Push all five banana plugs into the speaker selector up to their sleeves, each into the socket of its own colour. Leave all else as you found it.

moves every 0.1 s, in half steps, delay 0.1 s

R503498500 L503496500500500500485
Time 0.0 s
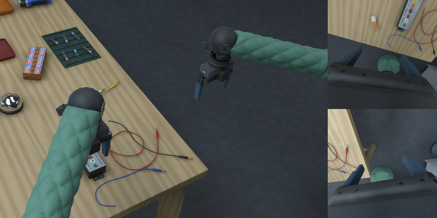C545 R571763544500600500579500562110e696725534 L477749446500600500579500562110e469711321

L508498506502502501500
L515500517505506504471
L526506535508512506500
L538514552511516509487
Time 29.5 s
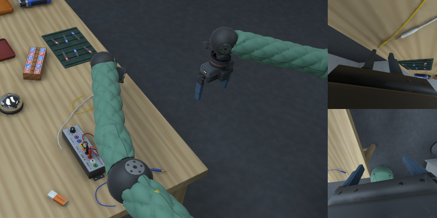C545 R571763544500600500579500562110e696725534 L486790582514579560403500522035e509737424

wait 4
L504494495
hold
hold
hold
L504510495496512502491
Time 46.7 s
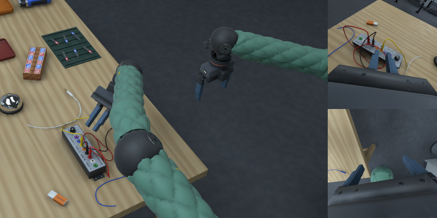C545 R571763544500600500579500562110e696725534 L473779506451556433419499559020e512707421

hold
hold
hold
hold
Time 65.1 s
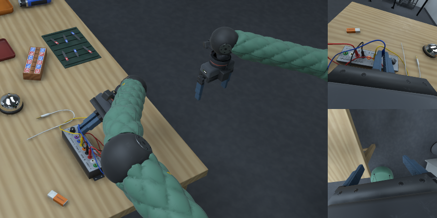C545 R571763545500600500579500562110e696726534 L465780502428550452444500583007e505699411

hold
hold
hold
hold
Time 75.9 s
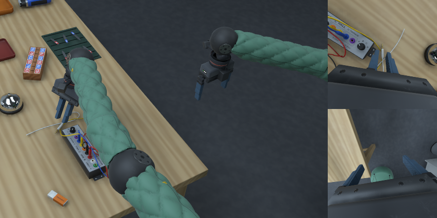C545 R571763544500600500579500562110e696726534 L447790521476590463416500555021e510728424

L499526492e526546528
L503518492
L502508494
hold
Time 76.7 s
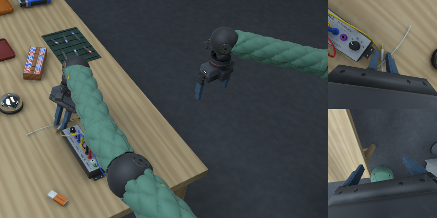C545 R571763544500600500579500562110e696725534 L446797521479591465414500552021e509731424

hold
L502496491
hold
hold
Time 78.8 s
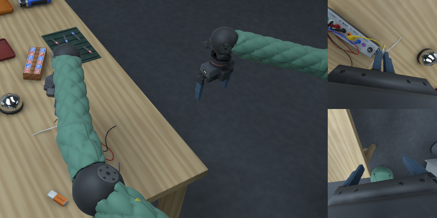C545 R571762544500600500579500562110e696725534 L448775513492599488413499550007e492713400

L523462442534496479500e441508390
R501498498 L524472440533498480500e448518388
L526478434534498479500e449528386
L528488435534498479500e457538390
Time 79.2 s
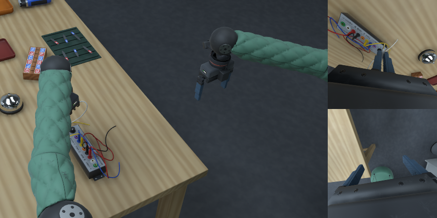C545 R571763544500600500579500562110e696726534 L453768501505599513412498548007e478710372

L528496435533496480500e463544392
L531502438533496480500e469550397
L534504440535498482500e475554396
L533510445535498482500e481560401
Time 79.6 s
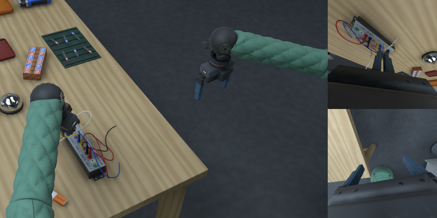C545 R571763544500600500579500562110e696726534 L458767488517592536411499545007e469717345

L534514450535498482500e487558406
L533518458535498482500
L537522463535498482500
L537524473535498482500
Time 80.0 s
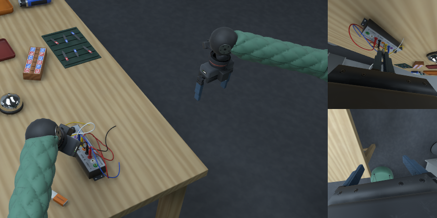C545 R571763544500600500579500562110e696726534 L465771478527577557410499544007e466727322

L536524480536498483500
L535524492536496483500
L534524502535496484500
L532524518528498487500
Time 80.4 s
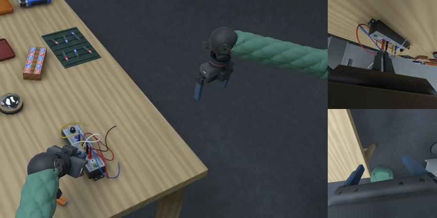C545 R571763544500600500579500562110e696726534 L472776475534557575409500541007e467739308

L530524526523498490500
L526516528515498494500
L517508524
L512500514
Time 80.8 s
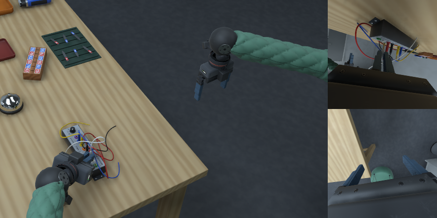C545 R571763544500600500579500562110e696726534 L477781480536543583408500540007e467748307

Le498504519
R501496498
L501496498
hold
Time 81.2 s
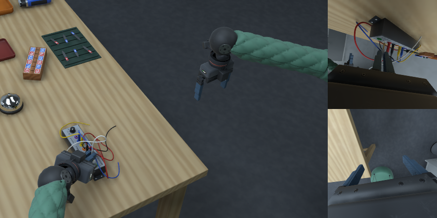C545 R570762544500600500579500562110e696726534 L478781481536543583408500540007e467748309

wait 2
R503498500
L503496500
L504496501
hold
L504496501
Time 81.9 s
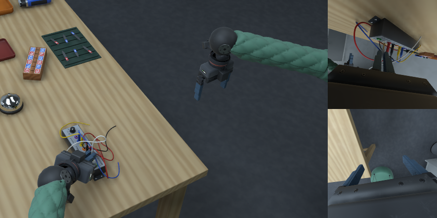C545 R571763544500600500579500562110e696726534 L478781481536543583408500540007e467748309

hold
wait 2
L506498499501500498500
L506502499
L503508500
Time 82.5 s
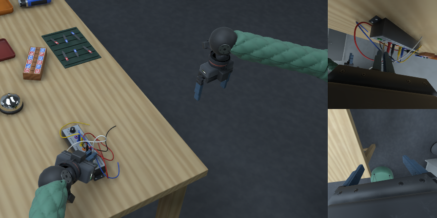C545 R570763544500600500579500562110e696726534 L478782481536543583408500540007e467748309

L501510498
L503510500499500502500
L503506500
hold
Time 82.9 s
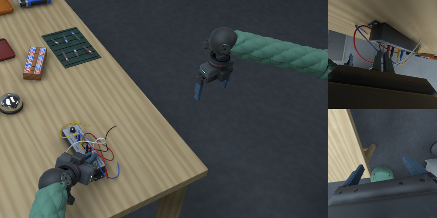C545 R571763544500600500579500562110e696726534 L478784481536543583408500540007e467749309

hold
hold
L503506500497500500500
L503510500
L503512500
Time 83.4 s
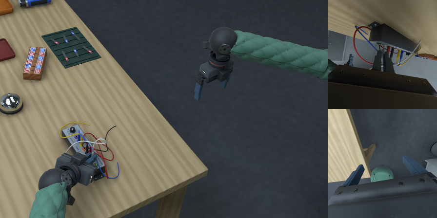C545 R571763544500600500579500562110e696726534 L478785481536543583408500540007e467750309

L503512500496500502500
L503516500
L503518500
hold
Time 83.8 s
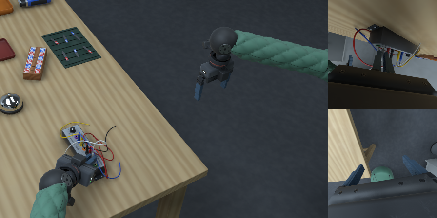C545 R571762544500600500579500562110e696726534 L478786481536543583408500540007e467750310

hold
hold
L503504500497500500513
L503498500e498492516
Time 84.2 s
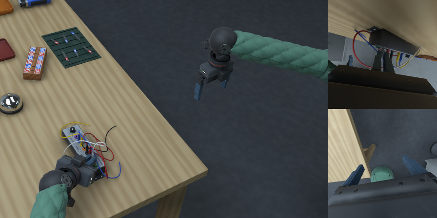C545 R571763544500600500579500562110e695726534 L478787481536543583408500540007e467751310

Le498492516
L504490498
L500484484
L492472471499500502507
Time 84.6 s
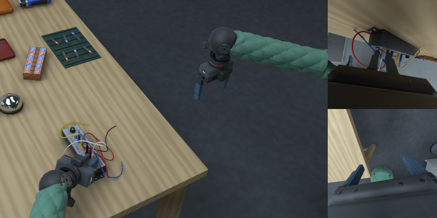C545 R570763544500600500579500562110e696726534 L478787481536544582408500540020e467749310

L482456455
L478440444500500500523
L474424436
L477416436500502500520
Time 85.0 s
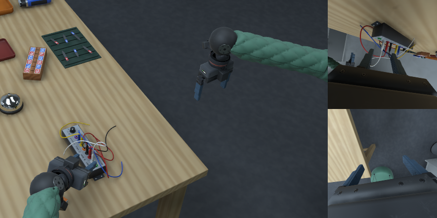C545 R570763544500600500579500562110e696726534 L474777471536544582408500540050e468746301

L479418443
R503498500 L481428452500500500506
L488450467500500500500e503486487
L493464479
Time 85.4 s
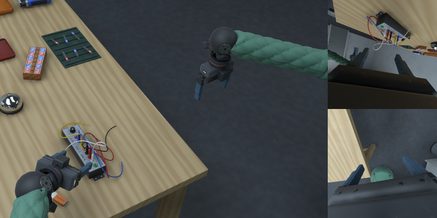C545 R571763544500600500579500562110e696726534 L469762460536545582408500540075e470743291

L497482490
hold
L503496500
hold
hold
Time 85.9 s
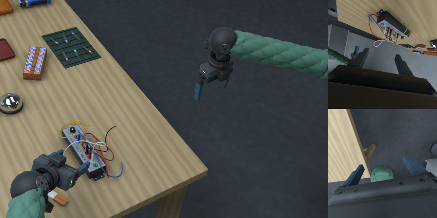C545 R570763544500600500579500562110e696726535 L468759458536544582408500540075e471741288

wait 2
L503496502
hold
L504496501
hold
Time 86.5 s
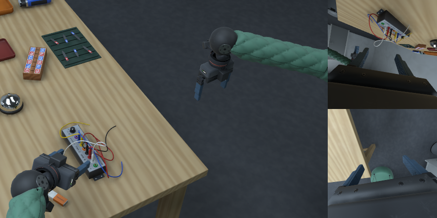C545 R571763544500600500579500562110e696726534 L468759459536544582409500540075e471741289

hold
hold
hold
hold
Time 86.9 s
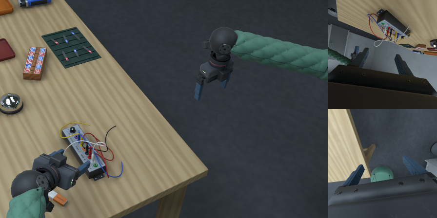C545 R571763544500600500579500562110e696726534 L468759459536544582408500540075e471741288

hold
hold
hold
hold
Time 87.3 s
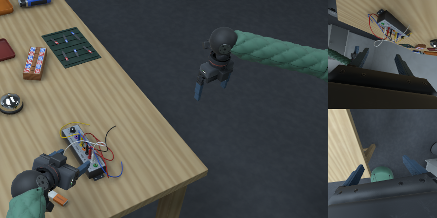C545 R571763544500600500579500562110e696726534 L468759459536544582408500540075e471741289

done
